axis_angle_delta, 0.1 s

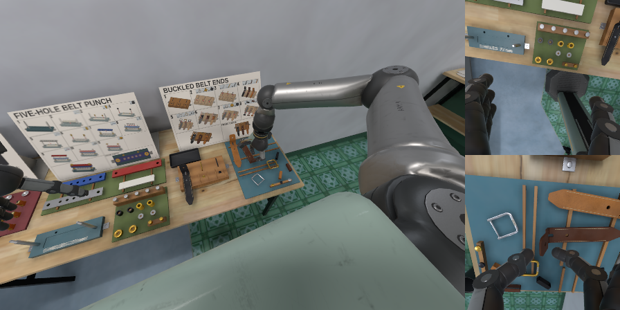R 484 -293 104, 3 0 -100, 100 7 3, 24, tips 0 -21 145, 23 103 129, 0 20 146, -23 100 132. L 399 338 347, 0 0 -100, 0 -100 0, 126, tips 0 76 145, 23 -74 147, 0 -74 147, -23 -74 147. Base. Head -22 54. Camera 122 -28 708, 54 -22 -81, -37 -93 0

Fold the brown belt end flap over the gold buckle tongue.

right position: -0.2 -0.7 -1.1; rotation: -0.02 0.02 -1.00 3.7; thumb: 0.0 0.0 0.0; index: 0.0 -0.1 0.0; middle: 0.0 0.0 0.0; ring: 0.0 0.3 -0.3
left position: 0.0 0.0 0.0
base: 0.0 0.0 0.0
head: 0.1 0.1
